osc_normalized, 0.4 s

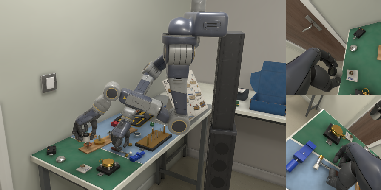R 345 81 24, 0 0 -100, 36 93 0, 8, tips 18 31 106, 18 63 107, 6 44 74, -10 40 66, -21 39 60. L 447 255 159, 0 0 -100, -95 -30 0, 26, tips 15 -26 124, 24 -67 125, 7 -66 125, -10 -43 56, -22 -42 50. Base. Camera -15 1189 666, 22 -93 -30, -97 -23 2

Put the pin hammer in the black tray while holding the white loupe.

[0.001, -0.002, -0.025, 0.000, 0.000, 0.000, 0.84, 0.000, 0.000, 0.000, 0.000, 0.000, 0.000, 0.000, 0.000, 0.000, 0.000, 0.000, 0.000, 0.000, 0.000, 0.000, -0.003, -0.003, -0.002, 0.000, 0.000, 0.000, 0.76, 0.000, 0.000, 0.000, 0.000, 0.000, 0.000, 0.000, 0.000, 0.000, 0.000, 0.000, 0.000, 0.000, 0.000, 0.000, 0.000, 0.000, 0.000]
